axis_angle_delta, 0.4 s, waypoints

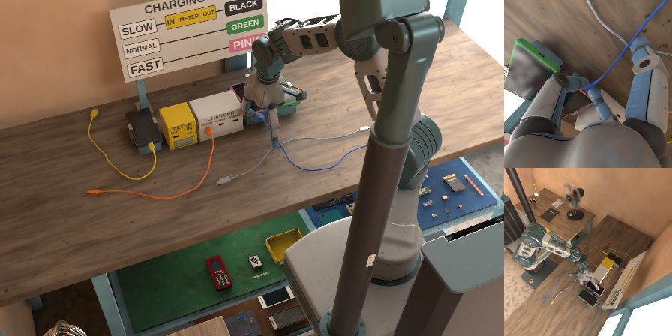R 586 55 53, 21 -1 -98, 2 100 0, 6, tips 0 -12 156, 98 0 155, 0 13 157, -97 0 156. Base. Camera -489 534 1123, 62 -26 -74, -38 -92 0

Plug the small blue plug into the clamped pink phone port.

position: -0.2 0.1 0.0; rotation: 0.15 -0.90 -0.40 0.8; gripper: 0.0; thumb: 0.0 -0.1 -0.1; index: 1.7 0.0 -1.0; middle: 0.0 -0.3 -0.3; ring: -1.8 0.0 -1.0
base: 0.0 0.0 0.0
